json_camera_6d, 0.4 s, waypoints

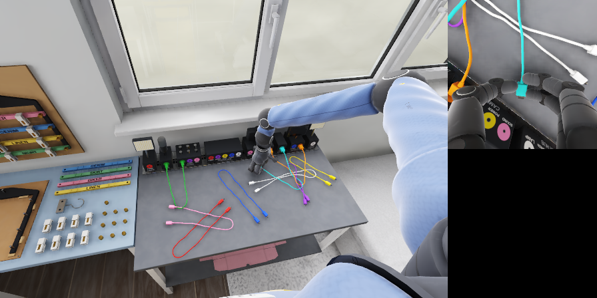R 196 100 1175, 7 59 81, -66 63 -40, 10, tips 0 -19 159, 15 9 161, -15 17 160. Base. Head -16 49. Camera 961, 3 -66 -75
{"arm": {"position": [0.196, 0.100, 1.175], "rotation": [0.748, 0.505, -0.432, -0.660, 0.634, -0.402], "gripper": 0.010, "thumb": [0.000, -0.019, 0.159], "index": [0.015, 0.009, 0.161], "middle": [-0.015, 0.017, 0.160]}, "base": [0.000, 0.000, 0.000], "head": [-0.284, 0.851]}

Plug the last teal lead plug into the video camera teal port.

{"arm": {"position": [0.201, 0.074, 1.149], "rotation": [0.575, 0.586, -0.571, -0.808, 0.516, -0.284], "gripper": 0.000, "thumb": [0.000, -0.010, 0.155], "index": [0.015, 0.001, 0.156], "middle": [-0.015, 0.010, 0.157]}, "base": [0.000, 0.000, 0.000], "head": [-0.284, 0.851]}
